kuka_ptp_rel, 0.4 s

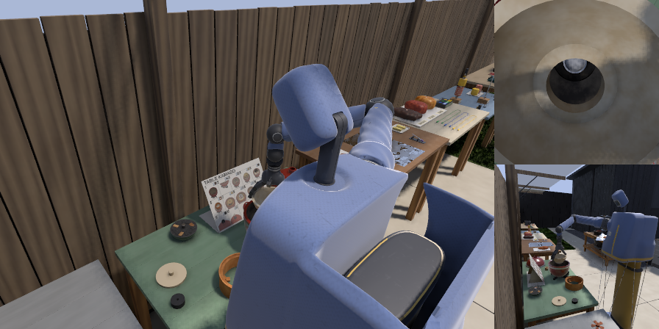R joints 102 69 -118 118 -73 -4 113, 592 -473 266, -1 0 -100, 91 40 -1, 152, tips 0 -110 165, 15 106 168, -15 107 168. Torso joints 859. Base. Camera -228 479 1211, 62 -59 -51, -67 -74 3

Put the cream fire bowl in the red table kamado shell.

PTP_REL {A1 -0.20, A2 0.02, A3 -0.03, A4 -0.12, A5 0.17, A6 -0.13, A7 -0.14}
